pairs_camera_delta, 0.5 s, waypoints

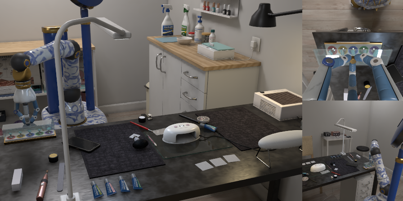R -515 86 1431, 0 94 33, 98 7 -18, 11, tips 0 -12 146, 12 7 146, -13 7 146. Base. Camera 1418, 0 -94 -35

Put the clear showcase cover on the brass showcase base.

position x=+1 y=+5 z=+2 grip=-11 thumb thumb_x=+0 thumb_y=+7 thumb_z=-3 index index_x=-10 index_y=-5 index_z=-6 middle middle_x=+11 middle_y=-6 middle_z=-6 | base forward=+0 left=+0 turn_left=+0.0
